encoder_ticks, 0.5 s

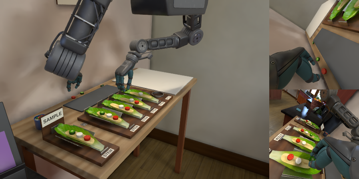R joints 7 38 -67 121 31 -52 -18, 212 5 99, 1 1 -100, 11 99 1, 15, tips 17 28 125, 23 59 126, 6 58 126, -10 41 59. L joints 11 28 -37 90 51 -46 -66, 486 116 62, 34 5 -94, -15 99 0, 21, tips 15 -21 125, 15 -72 125, 6 -43 74, -10 -40 66. Torso joints 583. Base. Camera -430 745 479, 57 -73 -37, -78 -62 2
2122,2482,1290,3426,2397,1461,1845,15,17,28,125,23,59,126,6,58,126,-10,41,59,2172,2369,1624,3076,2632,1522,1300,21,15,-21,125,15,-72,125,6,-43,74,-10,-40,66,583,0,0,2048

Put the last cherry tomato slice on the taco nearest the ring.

2122,2483,1290,3426,2398,1461,1845,0,18,37,123,23,55,124,6,54,124,-10,41,59,2183,2334,1602,2960,2673,1591,1216,21,15,-21,124,15,-72,125,6,-44,74,-10,-41,65,583,0,0,2048
